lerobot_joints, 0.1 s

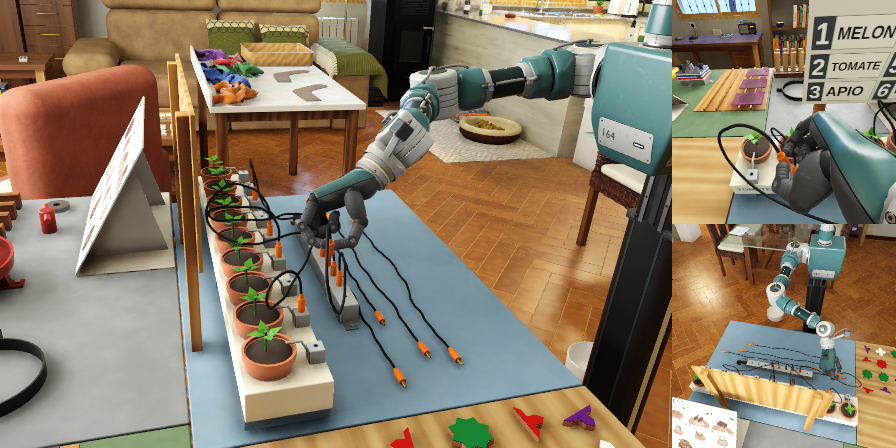R joints 80 12 -85 70 39 -51 105, 736 125 1012, 25 57 -78, 94 -35 4, 1, tips 18 35 107, 18 57 108, 6 45 62, -10 43 55, -22 42 50. Torso joints 716. Base. Camera 998 841 1414, -32 -85 -42, -94 33 5
{"j1.pos": 80.4, "j2.pos": 12.2, "j3.pos": -85.4, "j4.pos": 69.6, "j5.pos": 39.4, "j6.pos": -50.9, "j7.pos": 105.3, "grip.pos": 1, "thumb_x.pos": 17.7, "thumb_y.pos": 35.1, "thumb_z.pos": 106.9, "index_x.pos": 18.4, "index_y.pos": 57.3, "index_z.pos": 108.1, "middle_x.pos": 6.5, "middle_y.pos": 44.9, "middle_z.pos": 62.4, "ring_x.pos": -10.1, "ring_y.pos": 42.7, "ring_z.pos": 55.4, "little_x.pos": -22.0, "little_y.pos": 41.8, "little_z.pos": 50.4, "t1.pos": 715.7, "forward.pos": 0.0, "left.pos": 0.0, "turn_left.pos": 0.0}

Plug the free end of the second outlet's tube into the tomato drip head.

{"j1.pos": 77.1, "j2.pos": 3.9, "j3.pos": -83.1, "j4.pos": 56.7, "j5.pos": 35.0, "j6.pos": -42.7, "j7.pos": 107.9, "grip.pos": 0, "thumb_x.pos": 20.4, "thumb_y.pos": 53.8, "thumb_z.pos": 95.0, "index_x.pos": 22.2, "index_y.pos": 40.0, "index_z.pos": 95.9, "middle_x.pos": 6.5, "middle_y.pos": 44.7, "middle_z.pos": 62.2, "ring_x.pos": -10.2, "ring_y.pos": 42.9, "ring_z.pos": 55.2, "little_x.pos": -21.6, "little_y.pos": 41.8, "little_z.pos": 50.3, "t1.pos": 715.6, "forward.pos": 0.0, "left.pos": 0.0, "turn_left.pos": 0.0}
